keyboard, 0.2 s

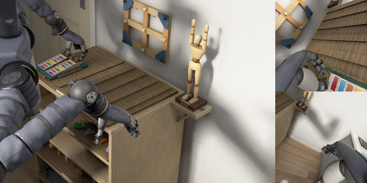R -40 852 1114, 0 100 0, 84 0 55, 96, tips 15 -12 123, 21 106 124, 4 106 125, -13 107 122, -28 104 102. L -257 1031 1962, 0 100 0, -100 0 -6, 31, tips 15 -24 124, 24 -70 126, 6 -70 126, -10 -41 66, -21 -40 59. Base. Camera 1109, 2 53 85, 100 -4 0

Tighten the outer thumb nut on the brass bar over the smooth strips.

L> r8 s1
